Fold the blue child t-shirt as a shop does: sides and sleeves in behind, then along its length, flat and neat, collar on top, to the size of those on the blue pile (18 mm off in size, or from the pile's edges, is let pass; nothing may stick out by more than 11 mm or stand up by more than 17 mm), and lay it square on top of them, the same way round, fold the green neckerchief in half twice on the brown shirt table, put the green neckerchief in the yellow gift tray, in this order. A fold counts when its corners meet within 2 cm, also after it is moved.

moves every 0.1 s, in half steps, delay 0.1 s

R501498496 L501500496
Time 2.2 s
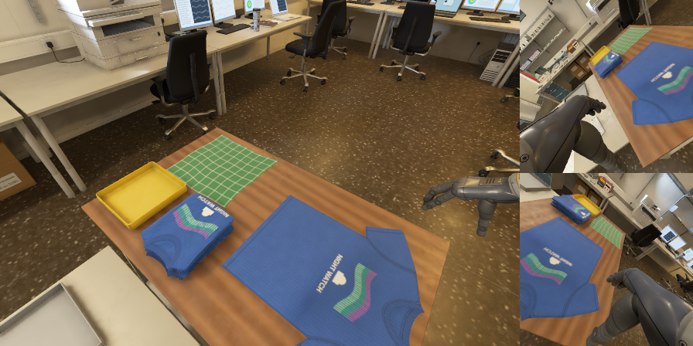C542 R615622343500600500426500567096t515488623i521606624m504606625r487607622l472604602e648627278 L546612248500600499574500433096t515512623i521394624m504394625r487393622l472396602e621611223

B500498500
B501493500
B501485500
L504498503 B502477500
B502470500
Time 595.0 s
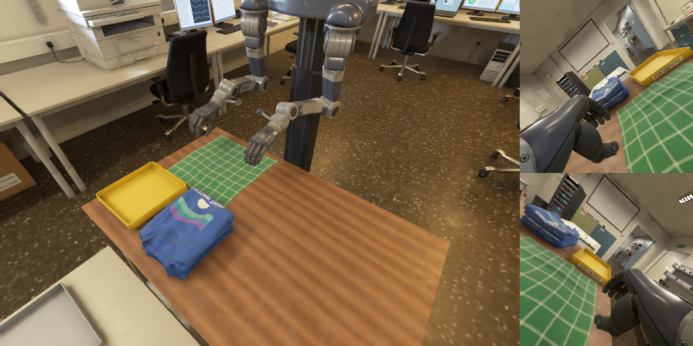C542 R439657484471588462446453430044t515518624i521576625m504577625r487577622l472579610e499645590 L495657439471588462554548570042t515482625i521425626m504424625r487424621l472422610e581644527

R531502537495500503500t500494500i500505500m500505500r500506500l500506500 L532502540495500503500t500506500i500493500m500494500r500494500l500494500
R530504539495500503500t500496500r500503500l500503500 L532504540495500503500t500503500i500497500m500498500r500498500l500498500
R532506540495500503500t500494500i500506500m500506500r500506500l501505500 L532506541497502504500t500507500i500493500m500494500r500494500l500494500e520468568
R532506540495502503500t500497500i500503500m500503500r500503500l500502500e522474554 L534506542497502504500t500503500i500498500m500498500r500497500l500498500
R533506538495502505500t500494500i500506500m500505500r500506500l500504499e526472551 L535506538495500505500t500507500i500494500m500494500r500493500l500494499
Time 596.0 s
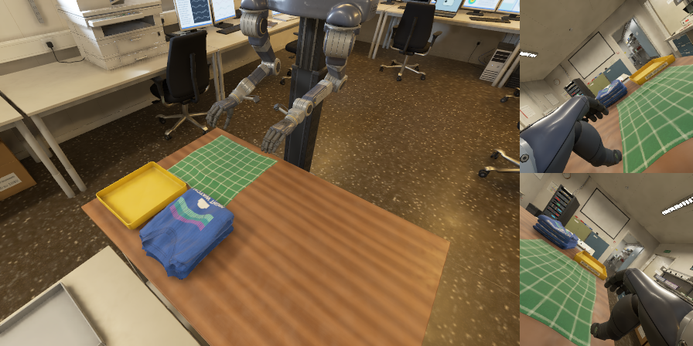C542 R454659503465583456449444435071t515504624i521590625m504590625r487591622l473590609e517631613 L511659459465583456551556565070t515496625i521411626m504410625r487410622l473409608e592627557

Re531496483
Re527496484
Re527496484
R507502509500500502500t500499500i500501500m500501500r500501500l499505498 L507502507498500502500t500502500i500498500m500499500r500498500l500499500
R515506521497500504500 L517506521
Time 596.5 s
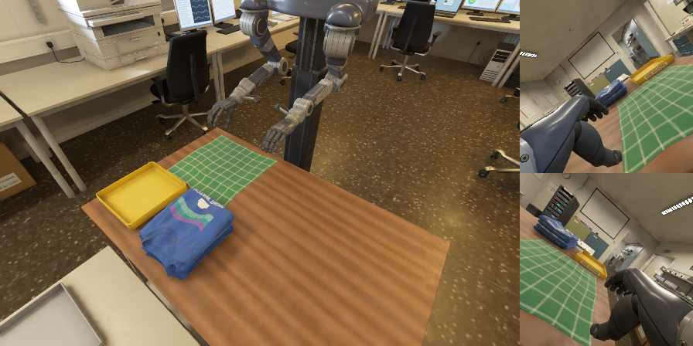C542 R454660503465583456449444435072t515503624i521590625m504590625r487591622l473589609e526629609 L511659459465582455551557565071t515496625i521410626m504409625r487409622l472407608e593626557

R522508526495500503500 L522510528497502504500r500499500
R522510526495500503500 L522510528495502503500
R519512521 L521510524495500503500
R513512518498500502500 L517510519
R510512514496500501500 L512512514498500502500
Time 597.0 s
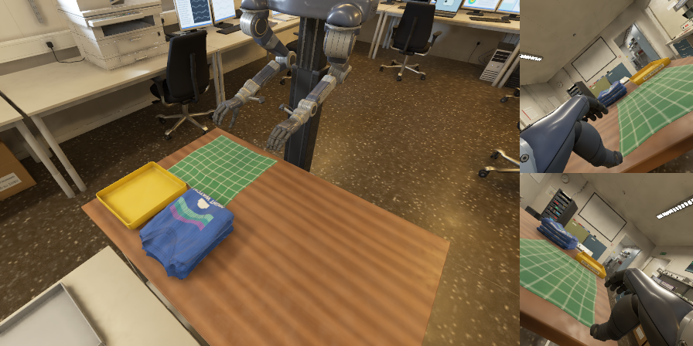C542 R460662509463580453450440437073t515503624i521591625m504591625r487592622l473590609e536621610 L517662466463580453550560563074t514498625i521409626m504409625r487408622l472408608e597618563

R507512509 L507512509498500502500
R505512505498500502500 L505514505498500502500
R501514504 L504516503498500502500
R502520502498500502500 L500518502
R502522500 L500522500500500502500
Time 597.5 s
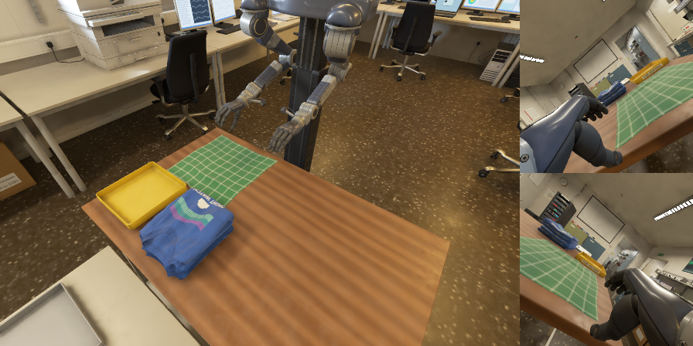C542 R461666511461578451451438439073t515503624i521591625m504591625r487592622l473590609e540619608 L518666467461578451549562561074t514498625i521409626m504409625r487408622l472408608e596617564

R502524500 L500526500498500502500
R500528500500500502500e497508493 L500528500498500502500
R500530502498500502500e495510495 L500528502
R500528500498500502500e495510495 L502526502
R500524500e495508495 L502524500
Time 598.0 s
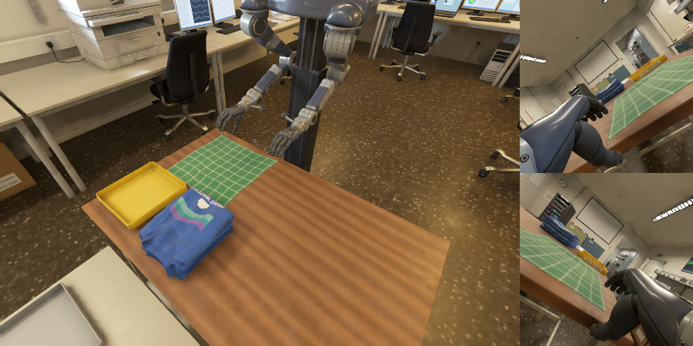C542 R461674511460577450452436440073t515503624i521591625m504591625r487592622l473590609e540621605 L518673468460577450548564560074t515498625i521409626m504409625r487408622l472408608e595620563

R500520500e494506497 L502522500498500502500
R500516502e496506497 L500518500
R502512502e498504498 L500512500
R500508500e498502498 L500506500
Re498500498
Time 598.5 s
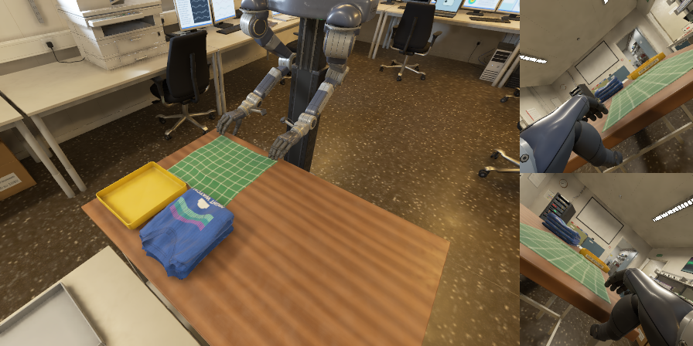C542 R461678511460577450452436440073t515503624i521591625m504591625r487592622l473590609e539623605 L518678468460576449548565560074t515498625i521409626m504409625r487408622l472408608e594621562

hold
L500500500
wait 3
L500500500
hold
hold
R500502500 L498502500
R500504500 L498504500
R500506500 L500508498
R500508500 L500510498
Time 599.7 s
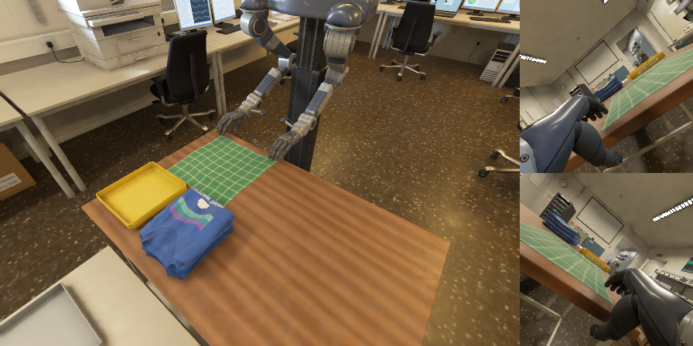C542 R461678511460577450452436440073t515503624i521591625m504591625r487592622l473590609e539623604 L517678468460576450548564560074t515498625i521409626m504409625r487408622l472408608e593622562

R498512498 L500512500
R498514498 L500512500
R498512500 L498512498
R498510500 L498512498
R500508500 L500508500
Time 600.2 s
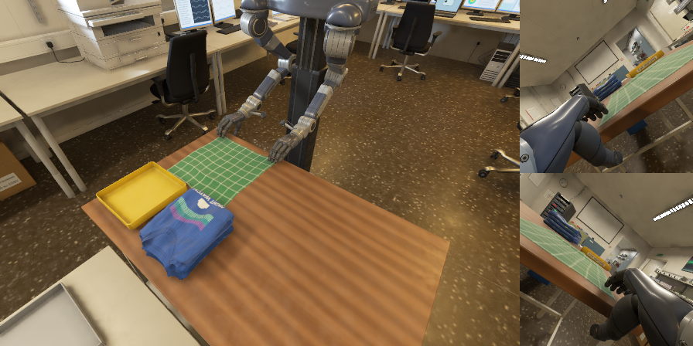C542 R460682511460577450452436440073t515503624i521591625m504591625r487592622l473590609e538624603 L517682467460576450548565560074t515498625i521409626m504409625r487408622l472408608e592623560

R500504500e495504503 L500504502
R500502500e495504505
Re498502502
R502500500 L502502500m501500500
R502500502498500502500 L502502500i500501499
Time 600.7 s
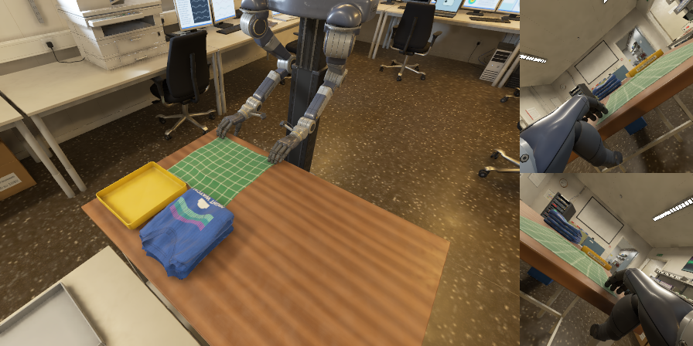C542 R460682511460577450452436440074t515503624i521591625m504591625r487592622l473590609e537625603 L517683467460576449548565560074t515498625i521408626m504408625r487408622l472408608e592623560

R503502505e497498506 L504502503
R505502505 L505502507500500502500m500501500
R507500507498500502500 L505502509498500502500
R509502509 L505502509498500502500
R509502509498500502500 L507502509498500502500m500502500
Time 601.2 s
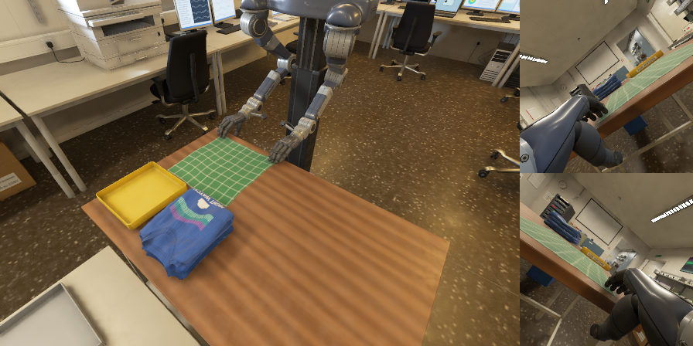C542 R462683512459575449453434441074t515503624i521591625m504591625r487592622l473590609e538624604 L518683468459575449547566559075t514498625i521408625m504408625r487408622l472408608e593622561

R509502509498500502500 L509502509498500502500
R508502511498500502500 L509502509498500502500i499501501e510496500
R510502514497500504500 L509502509497500504500e514498498
R512502514497500504500 L511502510497500504500i500502501m500502500e510496502
R510502512496500501500 L510502512496500501500e504494503
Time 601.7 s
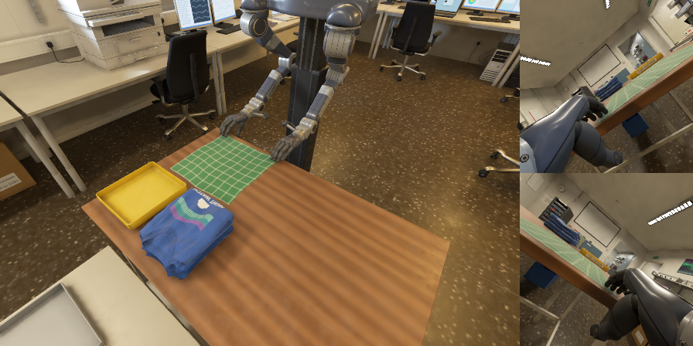C542 R464683515457573447455432443074t515503624i521592625m504592625r487592622l473590609e540622605 L520683471457573447545569557075t514498625i520408626m504408625r487408622l472408608e595621562

R510502512496500501500 L508502511496500501500
R510502512497500504500e498494510 L509504509497500504500i500502500
R508502511497500504500e496496514 L509504509
R508502511498500502500e496498512 L509502509498500502500m499502500
R509502509498500502500 L507502509
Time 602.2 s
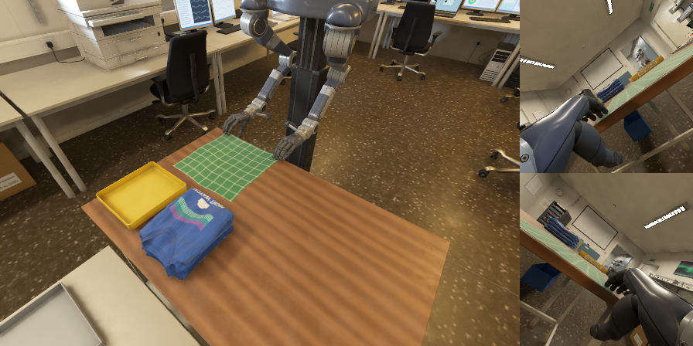C542 R467683518456570444456429445074t515503624i521592625m504592625r487592622l473590609e539620608 L523683474455570445544571555074t514498625i521408626m504408625r487408622l472408608e596620562

R507502509498500502500 L507502507498500502500
R505502507498500502500 L505502507
R505500505 L505502505498500502500
R503500505 L503502505
R502500502 Lm501501500
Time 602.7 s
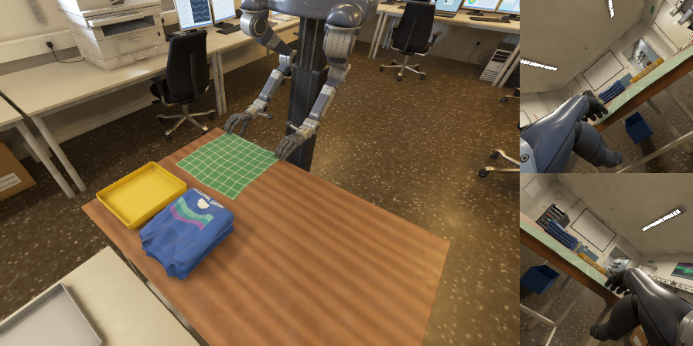C542 R468684520455569443457427446074t515503624i521592625m504592625r487592622l473590609e540619608 L524684476454568443543573553074t514498625i521409626m503409625r487408622l472408608e596619563

Li500502500
hold
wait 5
R498500498498500502500t500504500i500498500m500499500r500494500l500498500 L500500498500500502500i500501500r500506500l500504501
R498498498495500503500t500509500i500495500m500498500 L498498498498500502500t501494500i500504500m500502500
R496496497495500503500t500502500i500499500m500499500 L496498497495500503500t501496500i500505500m500505500r500504500l500502500
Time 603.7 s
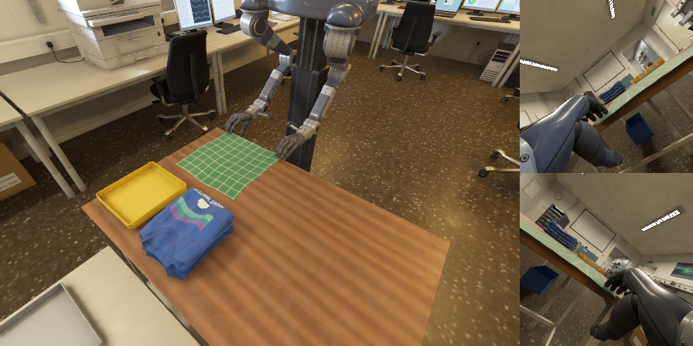C542 R468683520454567442458426447069t515506624i521590625m504591625r487587622l473586610e540620608 L524683476454567442542574552072t515497625i521410625m504410625r487413622l473414610e596619563

R497496495495500503500t500506500i500496500m500497500r500496500l499500499 L496498497495500503500i500505500m500505500r500503500l500500499
R497498495495500503500t500501500i500496500m500497500r500498500l499503499 L497496495495500503500t500497500i500505500m500505500
R497498495497500504500t500504500i500495500m500495500r500497500l499502499 Lt500498500i500501500m500501500r500504500l499500499
R496496497497500504500i500495500m500495500l499503498 L497498495497500504500t500492500i500504500m500502500r500504500l499500498
R498496498495500503500t500504500i500495500m500495500r500496500l499503498 L497496495495500503500t500496500i500505500m500505500r500505500l499497498
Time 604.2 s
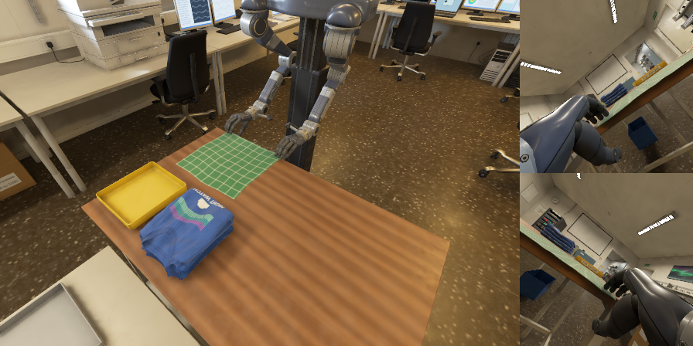C542 R467682519452564440461423450058t515511624i521584625m504585625r487583622l473583611e539621607 L523683475452564440540577550061t515491625i521415625m504414625r487417622l473417611e596621562

R498498498495500503500i500495500m500495500l499503498 L499496496495500503500t500496500
R497498495495500503500t500504500i500495500m500495500r500495500l499499498 L498498498495500503500t500496500i500505500m500505500r500504500l500502499
R497498495495500503500t500504500i500496500m500495500l499508498 L496498497495500503500i500505500m500505500r500503500l500505500
R497498495t500504500i500495500m500495500r500495500 L496496497495500503500t500496500i500505500m500505500r500505500l500506500
R498496498497500504500t500504500m500495500 L499496496497500504500t500496500i500504500m500505500l500505500
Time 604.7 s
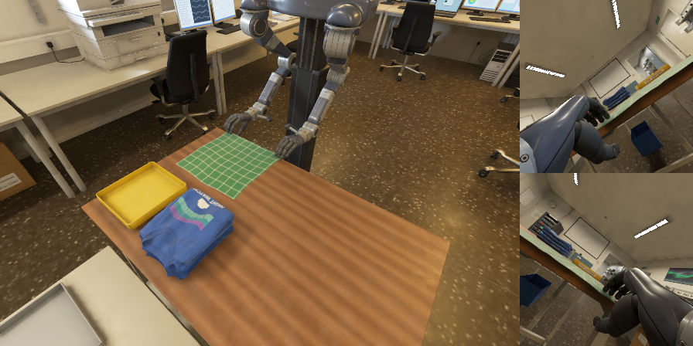C542 R467682518450560437463420453045t515517624i521576625m504578625r487577622l472589609e538623606 L523682474450559437537581546046t515484625i521423625m504423625r487423622l473420609e595622561

R498496498495500503500i500498500m500499500r500495500l500501500 L499498496497500504500t500496500i500505500m500505500r500505500l500506500
R498498498495500503500t500508499i500496500m500498500r500495500 L498498498495500503500t500496500m500504500
R499498496495500503500t500504500i500495500m500495500r500495500l500493500 L496496497t500495500i500505500m500505500r500504500l500505500
R497496495t500503500i500495500m500495500l500488500 L496498497498500502500t500495500i500504500m500504500r500503500
R496496497497500504500t500502500i500495500m500495500r500496500l500489500 L498498498495500503500t500496499m500501499r500505500l500505500
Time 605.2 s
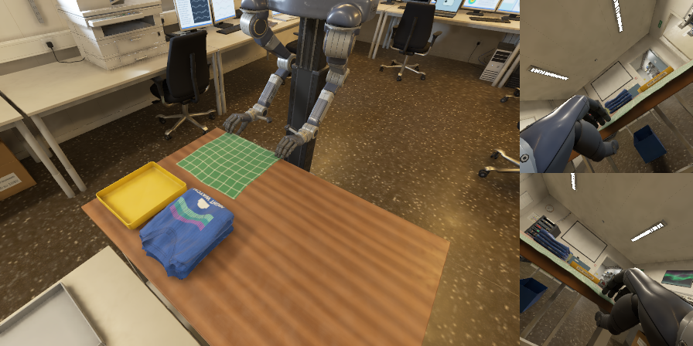C542 R466681517448556435465417456033t515523624i521570625m504571625r487570622l472583609e537624605 L522681473448556435535583544033t515478625i521430625m504429626r487430622l473428609e595623560

R498496498495500503500t500503500i500496500m500495500l500489500 L498498498495500503500t500491498i500505499m500503499r500506500l500506500
R498498498495500503500i500496500m500495500r500496500l500488500 L499496496495500503500t499495500i500505500m500505500r500504500l500504500
R498496498t500503500m500496500l500495500 L498496498498500502500m500504500
R498496500500500500500t500503500i500496500m500496500r500497500l500495500 L498496498t500499501i500504500m500504500r500502500l500502500
R500496500502500498500t499503500l500496500 L498496500502500498500t500498500i500502500m500501500r500505500l500504500
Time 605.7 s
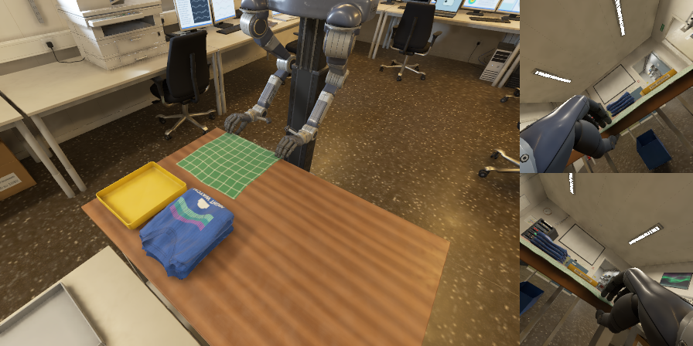C542 R465679517447553434467415459023t516527624i521565625m504565625r487565622l472569609e537624605 L521680472447553434533585541021t515471624i521435625m504434625r487435622l472433609e594624559

R500496500502500498500t499503500i500497500m500497500r500497500l500495500 L500496500t501493498i500504499m500502500r500505500l500505500
R500496498502500498500t500504500l501496500 L500496500502500498500t500499500i500501500m500499500r500503500l500503500
R498496498t500504500i500497500m500497500r500497500l501496500 L498496498t500496499i500503499m500501500r500502500l500502500
R498496500502500498500t500504500i500497500 L498496498t499500501i500502500m500503500r500501500
R498496500m500499500r500494500l500494500 L498494498502500498500t500497500i500504500m500504500r500502500l500502500
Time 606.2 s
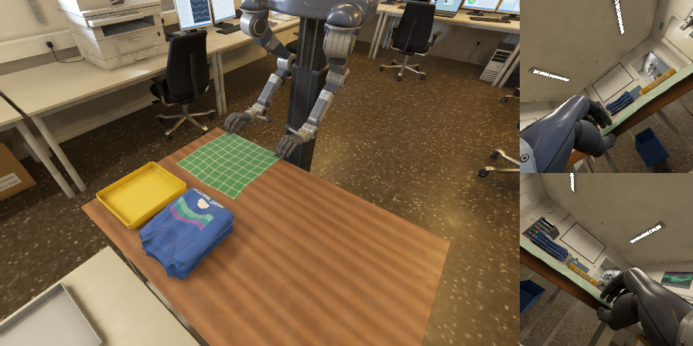C542 R465678517448555435466417457013t515532624i521560626m504561625r487561622l473562609e537623606 L521679472448555435534584543014t515466624i521439625m504436625r487441622l472438609e595623560

R498496498t501508498i500495498m500497499r500494500l500494500 L500494500t500498501m500504501r500501500
R498494498500500498500t500504500i500496500m500496500r500497500l500498500 L500496500t500496500i500504500m500504500r500502500l500503500
R498494498502500498500t500499500i500499500m499500500r500498500l500498500 L498496498m500505500r500502500
R500496498t500504499i500497500m500499500r500498500l500498500 L498494498502500498500t500495498m500502499r500504500l500504500
R500496498t501512496i500493498m500497499r500496500l500496500 L498494498t500498500i500502500m500503500
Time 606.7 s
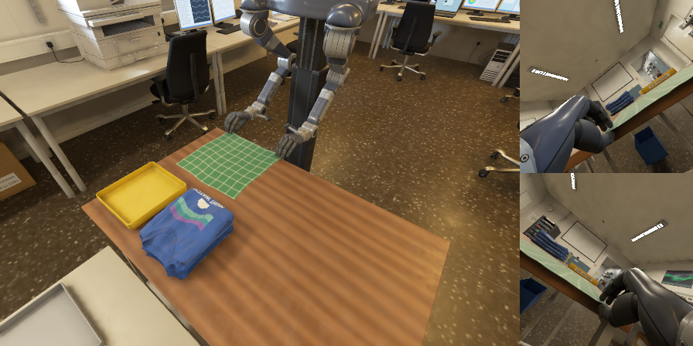C542 R465677516449557436465418456006t515537624i521556625m504558625r487555622l472557610e538623606 L521677472448556436535583544004t515462624i521443625m504443625r487444622l472442609e595622560

R498494500500500498500t500500501i500498500m500497500r500496500l500496500 Lt500497500i500504500m500505500r500505500l501505500
Rt499499502i500497501m500496501r500494500l500494500 Lt500499501r500505500l501505500
R500500500t499494502i500501501m500496501r500495500l500495500 L500498500t500497500i500504500m500505500r500505500l500505500
Ri500502500m500495500 Lt500496500i500505500m500505500r500505500l500504500
Rt500497500m500494500 L500500500t500495500i500506499m500506499l500503500
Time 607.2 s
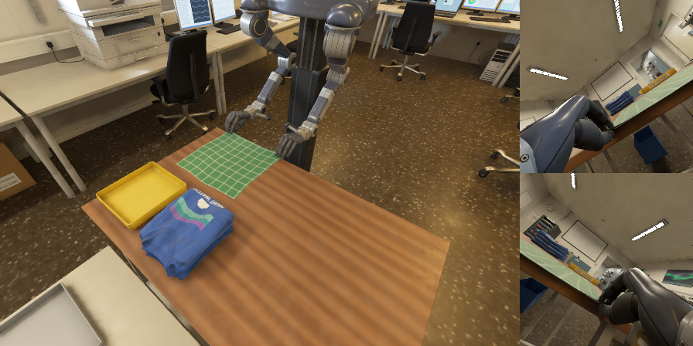C542 R465677516449557436464418455002t515536625i521554626m504552626r487548622l472550610e538622606 L521677472448557436535582544000t515461625i521446626m504448626r487451622l472449609e595622561

Rm500494500 Lt500494499i500507498m500506499
Rt501508498i500495499m500499499 Lt500494499i500504499m500502499
R500502500502500500500t501515495i499491497m500498497 Lt501489496i499508497m500504497
Rt502519493i499489496m501496496 Lt501482494i499511496m500506497
Rt502516494 Lt501485494i499510496
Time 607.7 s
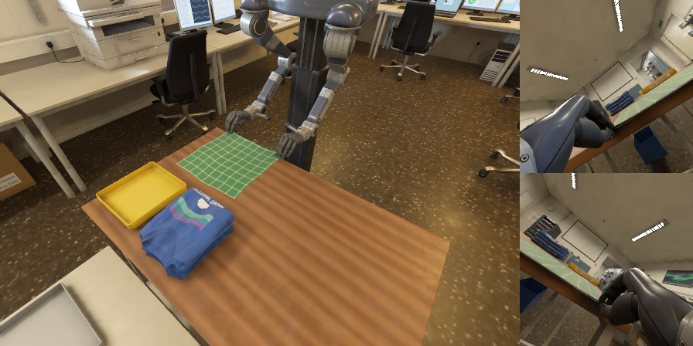C542 R465677516449557436464418455000t515540624i521553625m504551625r487547622l472549610e538622606 L521676472448557436535582544000t515459625i521447626m504449626r487453622l472451609e595622561

Lt500490496i499508497m500504498
Lt500491497
hold
R500500500 L500502500502500498500
R502498502 L502500500
R503496505502500498500 L504498503502500498500
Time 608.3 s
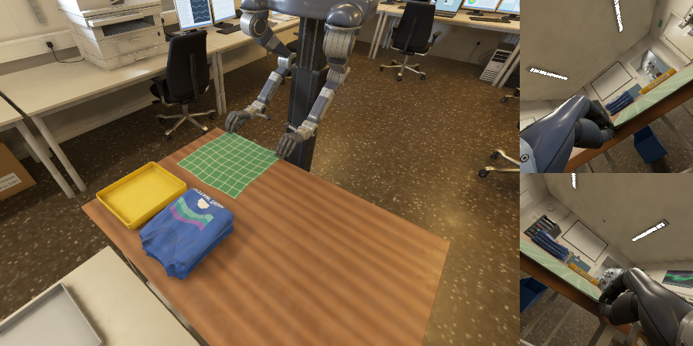C542 R465676516449557436464418455000t515540624i521553625m505551625r487547622l472549610e538622607 L521676472449557436536582545000t515459625i521447626m503450626r487453622l472451609e595622561

R505492507 L505494505t500490497
R505490507502500498500 L507492507503500496500t500489496i499509497
R505490507503500496500 L505490507503500496500t501488496i499510497
R503488505505500497500 L503488505505500497500t501487495m501504498
R504486503505500497500 L503484505505500497500t501485495i499511496
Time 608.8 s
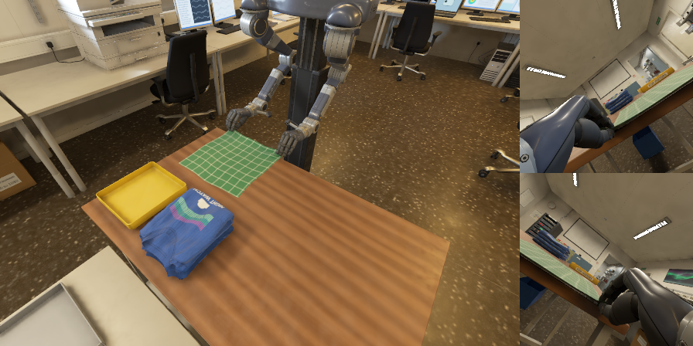C542 R466674518450561438462420452000t515540624i521553625m505551625r487547622l472549610e540619609 L522674473450561438538580547000t515460625i521448626m503451625r487453622l472451609e597619563

R504484503505500495500 L504482503505500497500t501484494m501504498
R501480504507500495500 L504482503507498495500t501482494i499511496m501505498
R501478504507500493500 L502480502507498493500t501481493
R502478502507500493500 L502478502507500493500t501480492i499512495
R502478500509500493500 L502476502509502493500i498512495
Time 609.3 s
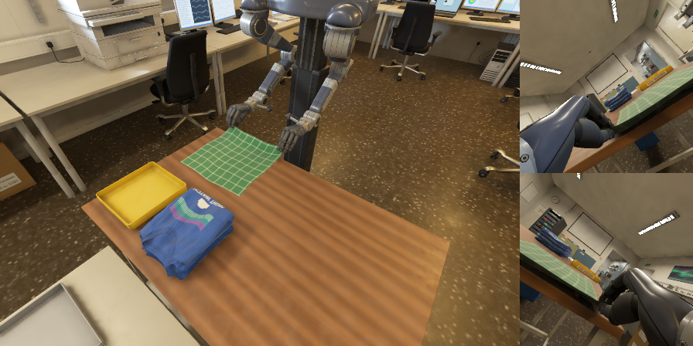C542 R467670519454566441459425448000t515540624i521553625m505551625r487547622l472549610e542615612 L523670474454566441541575552000t515459625i522449626m504451626r487453622l472451609e598614566

R502476500509500493500 L502476502509500493500m500506497
R502476500509500493500 L500476500509500493500t502479492
R500478500509500493500 L498478500509500493500
R498478498509500493500 L498478498509500493500
R497480495507500493500 L497480495507500493500
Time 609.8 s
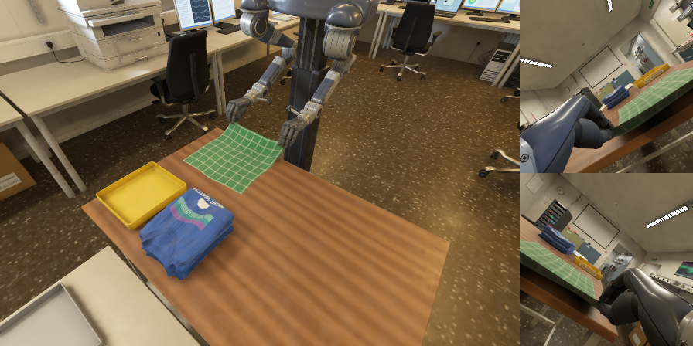C542 R467663519459575448454434441000t515540624i521553625m505551625r487547622l472549610e543610615 L523663475458575448546567559000t514460625i520450625m503451625r487453622l472451609e601609569

R496486497505500495500 L496486497505500495500
hold
hold
R500500500
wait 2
R497494495505500497500 L497494495505500497500
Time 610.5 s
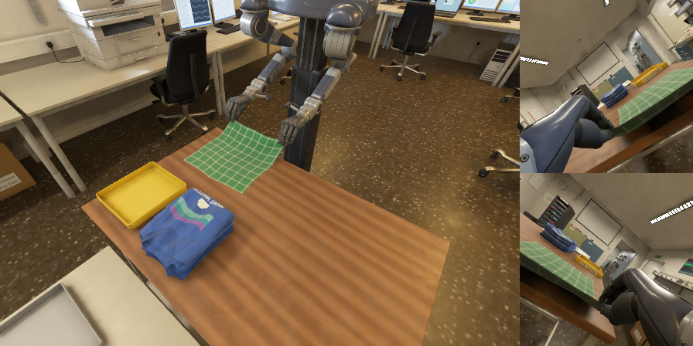C542 R467661519460577450452436440000t515540624i521553625m505551625r487547622l472549610e543609616 L523661474460577450548564560000t514460625i520450625m503451625r487453622l472451609e601608569

R493486491507500495500 L493486491507500493500
R490480488509500493500 L490480486509500493500
R488480486509500491500 L488480484509500493500
R486480484509500491500 L486480484509500491500
R485480481509500493500 L486480484509500491500
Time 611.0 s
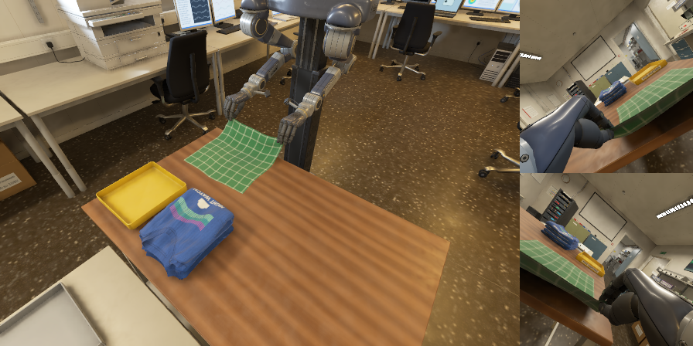C542 R465658516465583456449444435000t515540624i521553625m505551625r487547622l472549610e540613616 L521658472464582456551557564000t514460625i520450625m503451626r487453622l472451609e600611568

R485480481509500493500 L485480481509500493500
R485482481509500491500 L485482481509500491500
R485482481509500491500 L485482481509500491500
R486482484509500491500 L487482482509500491500
R486482484511500492500 L486482484509500491500
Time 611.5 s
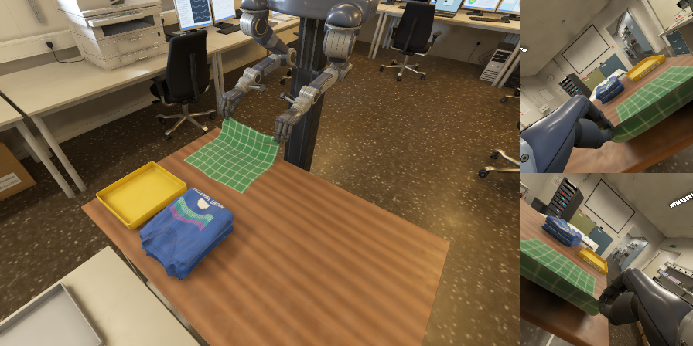C542 R461653512471589463445454431000t515540624i521553625m505551625r487547622l472549610e533623612 L517653467471589464555546569000t514459625i520450625m503451626r487453622l472451609e595620563

R487482482511500492500 L486482484511500494500
R485482481509500491500 L484482483511500494500
R485482481509500491500 L485482481509500491500
R485482481511500492500 L485482481509500491500e469552438
R485482481511500492500 L485482481511502492500e471552429
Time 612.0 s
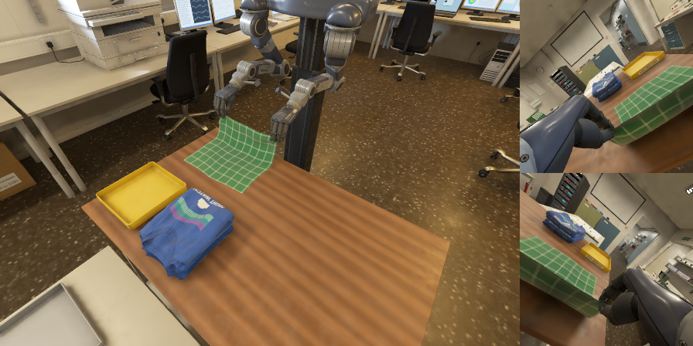C542 R458648507479594473442465427000t515540624i521553625m505551625r487547622l472549610e522636600 L513648462478594472558535573000t514459625i520450625m503451626r487453622l472451609e587633551

R485484481509500491500 L485484481511502492500
R485486481509500491500 L485486481511500492500
R485486481511500492500 L483488481511500492500
R485488481511500492500 L485488481512500490500
R485490479512500490500 L485490479512500490500
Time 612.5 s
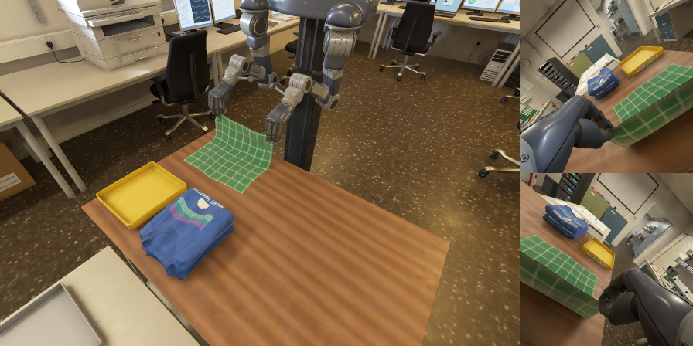C542 R453644502486597482439478424000t515540624i521553625m505551625r487547622l472549610e504645586 L509644457485597483561523576000t514459625i520450625m503451626r487453622l472451609e580644526

R483492479512500490500 L485492479512500490500
R483492479511500492500 L483494479512500490500
R483492479511500492500 L483492479512500490500
R483494479512500490500 L485492479511500492500e486488395
R483494479512500490500 L483494479511500492500
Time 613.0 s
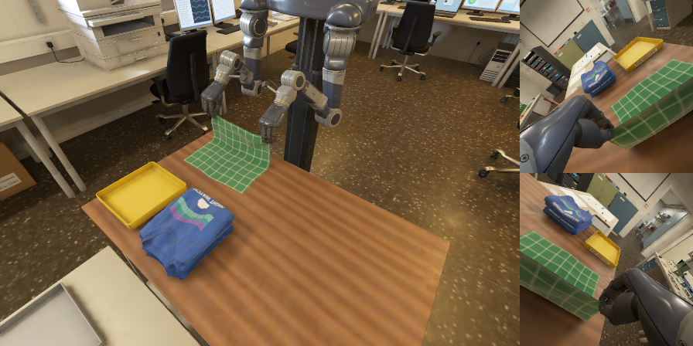C542 R449642496495600494438492422000t515540624i521553625m505551625r487547622l472549610e483646572 L505642451495600493562508578000t514459625i520450625m503451626r487453622l472451609e576645496

R483494479512500490500 L483496479512500490500
R483496479511500492500 L483496479512500490500
R483500481509500491500 L483498479511500492500
R483502481509500491500 L485502481509500493500
R483504481509500491500 L485506481509500493500
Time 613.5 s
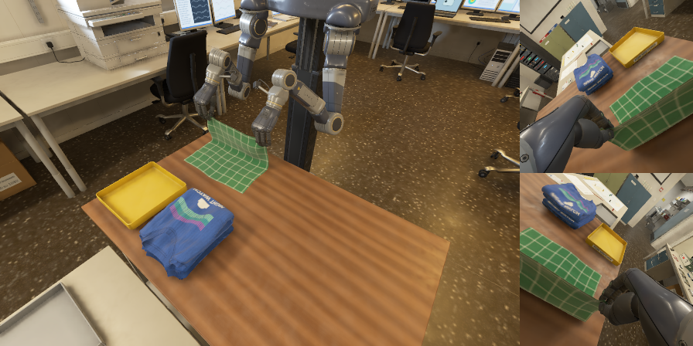C542 R444642490504600504438506422000t515540624i521553625m505551625r487547622l472549610e471642562 L500642446504600505562494578000t514459625i520450625m503451626r487453622l472451609e571640478

R485508481509500493500 L483508481509500491500
R485514481509500493500 L483512479509500491500
R483518481509500491500 L485516479509500493500
R485518481509500491500 L485518481509500493500
R487518482509500493500 L484518483509500493500
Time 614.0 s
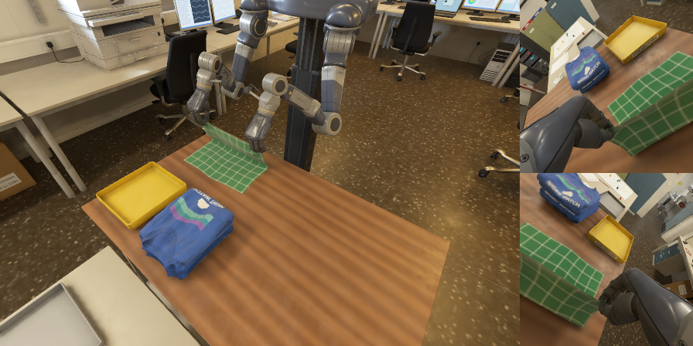C542 R440646485512598514439518423000t515540624i521553625m505551625r487547622l472549610e464639556 L496646440511598514561482577000t514459625i520450625m503451626r487453622l472451609e566636471

R486518484507500495500 L487518482507500495500
R486516484507500495500 L488518484507500495500
R486516484507500495500 L488516486507500493500
R486516484507500495500 L488516486507500493500
R486518486507500493500 L486518484507500495500
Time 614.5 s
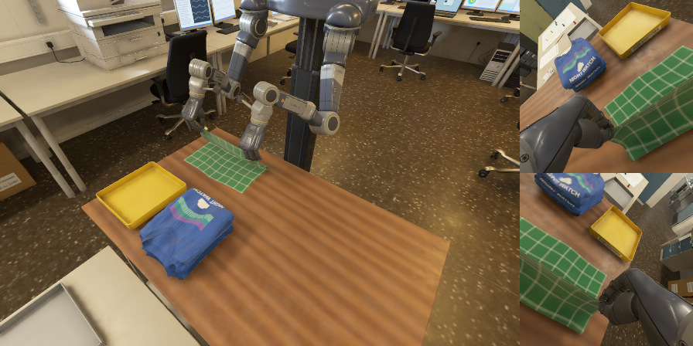C542 R436651480517596522440528425000t515540624i521553625m505551625r487547622l472549610e461635551 L492651436517596522560472575000t514459625i520450625m503451626r487453622l472451609e562632467

R486520486507500493500 L486520484507500495500
R488520486505500495500 L488520484507500495500
R488518486505500495500 L488518486507500495500
R490516486505500497500 L490516488505500495500
R492514489505500497500 L492514489505500497500e492486487
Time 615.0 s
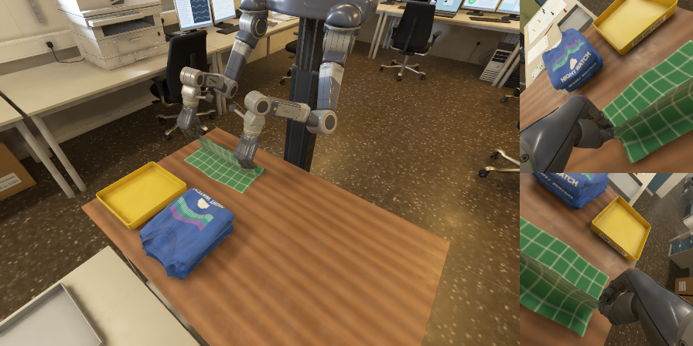C542 R432656476523593528442536427000t515540624i521553625m505551625r487547622l472549610e458632547 L489656431522593529558464573000t514459625i520450626m503451626r487453622l472451609e558629463

R495512493505500497500 L493510491502500498500
R497506495 L497508495502500498500
R498502498
R500500502500500500500
hold
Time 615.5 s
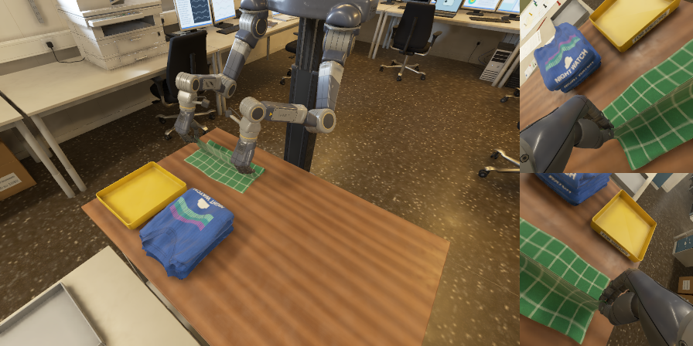C542 R431659474524592531443539428000t515540624i521553625m505551625r487547622l472549610e457631545 L487659429524592531557461572000t514459625i520450626m503451626r487453622l472451609e557628462

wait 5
R501498504
hold
hold
R500502498 L500502498
R497506495502500498500 L499506496500500498500
